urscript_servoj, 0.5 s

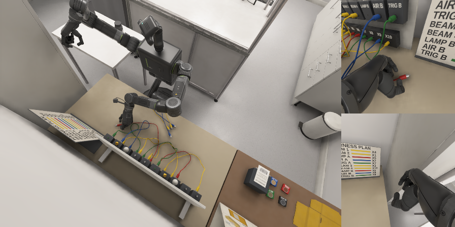R joints 155 60 -87 97 -88 111 -107, 425 -336 402, 16 23 -96, 82 -57 0, 13, tips 17 27 106, 17 66 108, 6 44 74, -10 40 66, -21 39 59. L joints 109 19 -108 104 -133 81 -29, 584 16 19, 37 -37 -85, -70 -71 0, 12, tips 17 -27 106, 18 -66 108, 6 -43 74, -10 -40 66, -22 -39 60. Torso joints 173. Base. Camera 819 459 1105, -42 -15 -89, -51 86 9
servoj([2.7029, 1.0462, -1.5176, 1.6951, -1.5320, 1.9390, -1.8660]) # right
rq_move(221) # right
set_thumb([0.017, 0.027, 0.106]) # right
set_index([0.017, 0.066, 0.108]) # right
set_middle([0.006, 0.044, 0.074]) # right
set_ring([-0.010, 0.040, 0.066]) # right
set_little([-0.021, 0.039, 0.059]) # right
servoj([1.8969, 0.3279, -1.8833, 1.8174, -2.3283, 1.4209, -0.5100]) # left
rq_move(223) # left
set_thumb([0.017, -0.027, 0.106]) # left
set_index([0.018, -0.066, 0.108]) # left
set_middle([0.006, -0.043, 0.074]) # left
set_ring([-0.010, -0.040, 0.066]) # left
set_little([-0.022, -0.039, 0.060]) # left
set_torso([0.173])
set_base([0.000, 0.000, 0.0000])

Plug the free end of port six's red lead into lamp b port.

rq_move(222) # right
servoj([1.8481, 0.2878, -1.9084, 1.7589, -2.3790, 1.4032, -0.4839]) # left
rq_move(222) # left
set_index([0.017, -0.066, 0.107]) # left
set_ring([-0.010, -0.040, 0.065]) # left
set_little([-0.021, -0.039, 0.059]) # left
set_base([0.000, 0.000, -0.0004])
